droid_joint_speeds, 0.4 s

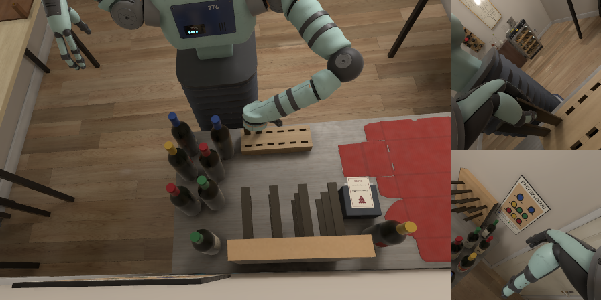R joints 11 143 31 106 157 -87 64, 329 -237 687, 0 0 -100, 100 0 0, 81, tips 13 -10 103, 18 89 104, 3 90 105. L joints 73 48 -96 111 136 -89 -86, 261 150 184, 0 0 -100, 100 0 0, 5, tips 13 -28 105, 18 -45 105, 3 -46 105. Torso joints 404. Base. Camera 797 129 1140, -39 -10 -91, 2 99 -12

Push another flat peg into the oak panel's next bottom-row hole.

[0.00, 0.00, 0.00, 0.00, 0.00, 0.00, 0.00, 0.00, 0.000, 0.000, 0.000, 0.000, 0.000, 0.000, 0.000, 0.000, 0.000, 0.23, 0.19, 0.11, 0.13, 0.01, -0.07, 0.07, 1.00, 0.000, 0.000, 0.000, 0.000, 0.000, 0.000, 0.000, 0.000, 0.000, 0.000, 0.000, 0.000, 0.000]
